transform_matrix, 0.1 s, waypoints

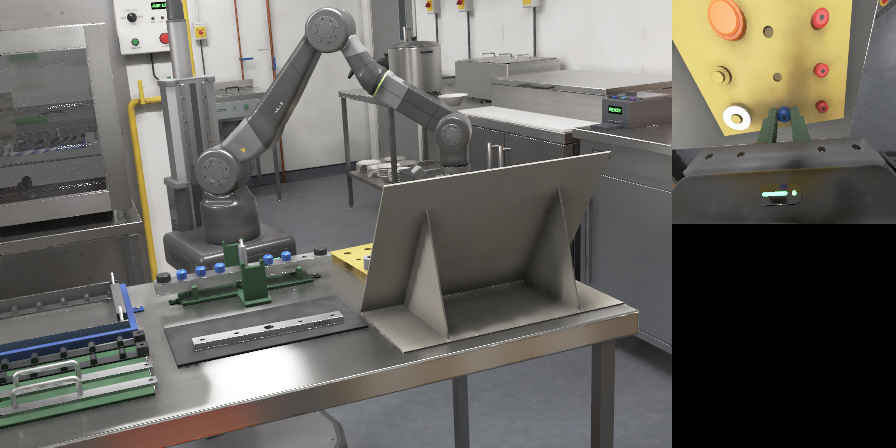R 507 369 34, 0 0 -100, -98 19 0, 18. Base. Camera 1858 -686 524, -85 47 -26, 50 86 -8
matrix: -0.189 -0.982 0.000 0.507 -0.982 0.189 -0.002 0.369 0.002 0.000 -1.000 0.034; gripper: 0.018
base: 0.000 0.000 0.000

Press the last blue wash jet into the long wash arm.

matrix: -0.180 -0.984 -0.002 0.506 -0.984 0.180 0.001 0.364 -0.001 0.002 -1.000 0.049; gripper: 0.000
base: 0.000 -0.001 0.000
